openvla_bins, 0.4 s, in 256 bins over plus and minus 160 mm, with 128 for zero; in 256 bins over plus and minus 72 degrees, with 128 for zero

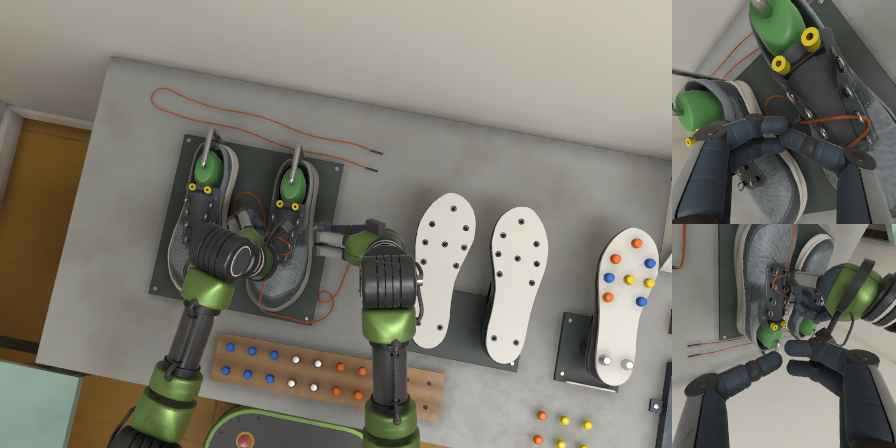R -14 10 1252, -63 -26 73, -77 18 -61, 2, tips 0 -10 129, 12 9 131, -12 9 131. L -144 6 1366, -6 -39 92, 61 71 35, 0, tips 0 5 128, 12 -5 130, -12 -5 129. Base. Camera 1452, -1 -13 -99

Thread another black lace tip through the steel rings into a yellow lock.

128 128 128 128 128 128 4 128 128 128 128 128 128 128 128 128 134 129 128 128 128 128 0 128 128 128 128 128 128 128 128 128 128 128 128
